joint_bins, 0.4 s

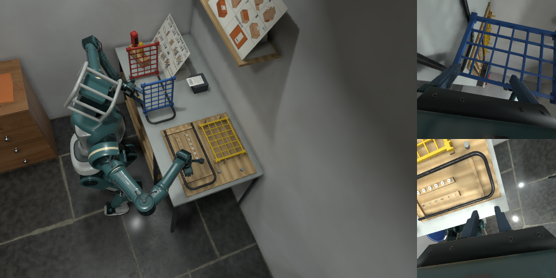R joints 105 67 -100 112 -90 84 -137, 448 -306 246, 17 1 -98, 4 -100 0, 36. L joints 21 98 -89 116 50 53 89, 302 326 124, 72 -67 -16, 9 -14 99, 110. Torso joints 353. Base. Camera 153 -960 1854, 25 45 -86, 95 -26 14

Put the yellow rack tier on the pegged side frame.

128 128 128 128 128 128 128 82 136 158 159 147 119 57 147 255 128 128 128 128
